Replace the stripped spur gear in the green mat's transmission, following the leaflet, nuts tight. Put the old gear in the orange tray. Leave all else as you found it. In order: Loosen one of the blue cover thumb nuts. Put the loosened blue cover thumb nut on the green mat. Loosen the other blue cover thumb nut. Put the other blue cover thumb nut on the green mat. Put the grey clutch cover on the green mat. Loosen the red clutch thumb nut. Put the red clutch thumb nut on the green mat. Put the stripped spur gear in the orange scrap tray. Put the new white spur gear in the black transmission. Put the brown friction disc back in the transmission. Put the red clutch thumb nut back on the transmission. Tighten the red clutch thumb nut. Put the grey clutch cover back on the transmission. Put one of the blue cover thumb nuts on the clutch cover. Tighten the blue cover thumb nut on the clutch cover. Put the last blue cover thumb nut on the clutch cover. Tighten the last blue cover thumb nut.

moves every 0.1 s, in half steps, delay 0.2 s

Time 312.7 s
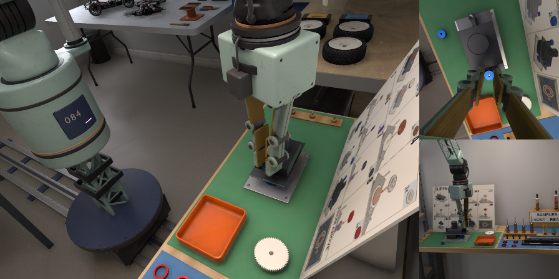C540 R513595341500600500563500423019e443427387

R500500500500416500500
R500500500498416501500
R500500500500416500500
R500500500500416500500
R500500500500416500500
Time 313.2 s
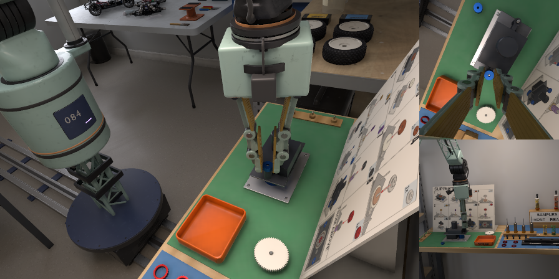C540 R513595341500600500599500488019e443427387

R500500500500416500500
R500500500498416501500
R500500500498416501500
R500500500500416500500
R500500500500416500500
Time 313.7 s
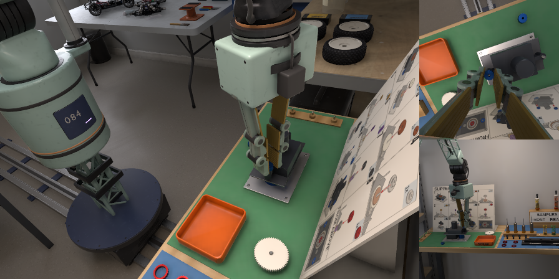C540 R513595341500600500580500560019e443427387

R500500500500416500500
R500500500498416501500
R499500498498416501500
R500500500500416500500
R499500498500416500500
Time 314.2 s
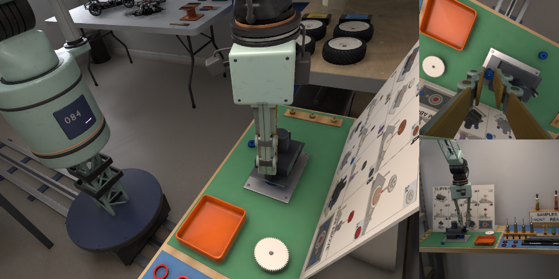C540 R513595341500600500516500599019e443427387

R500500500498416501500
R500500500498416501500
R500500500500416500500
R499500498500416500500
R499500498500416500500
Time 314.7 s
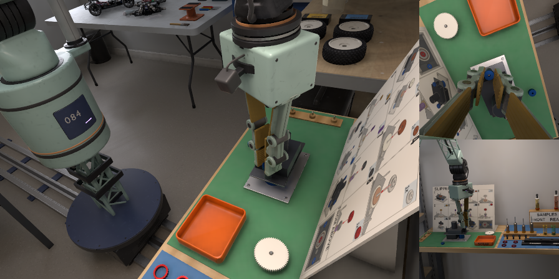C540 R513595341500600500450500587019e443427387

R499500498498416501500
R500500500498416501500
R500500500498416501500
R499500498500416500500
R499500498500416500500
